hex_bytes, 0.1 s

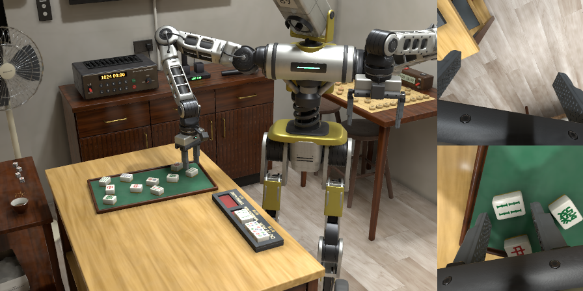R -118 846 1697, 0 100 0, -61 0 -79, 48. L 394 526 1278, 0 100 0, 98 0 -22, 110. Base. Camera 903, -1 42 91, 100 2 0

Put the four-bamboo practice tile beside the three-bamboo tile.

7FF803860800800800903800800800800800800000800800800
